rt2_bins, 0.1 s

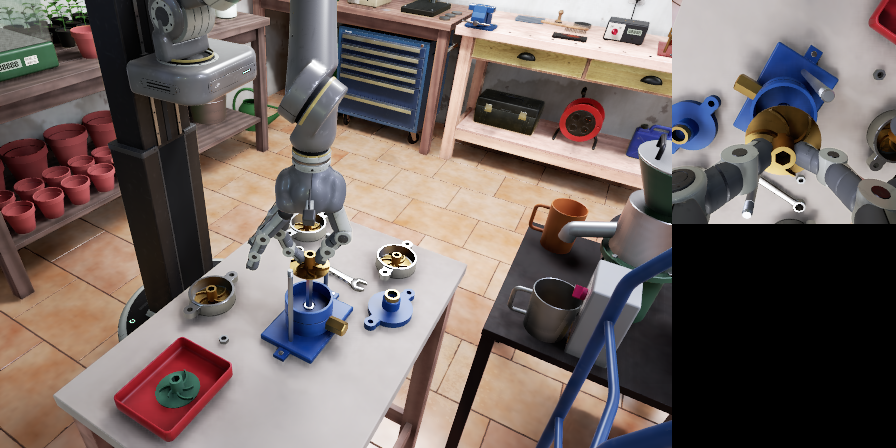R 590 -358 181, 0 0 -100, -92 -39 0, 13, tips 0 -20 175, 30 95 176, 0 16 178, -30 103 174. Camera 889 -949 713, -32 75 -58, 90 42 5

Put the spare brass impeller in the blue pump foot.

0 128 128 121 128 128 128 255 128 128 128 128 128 128 128 128 128 128 128 128
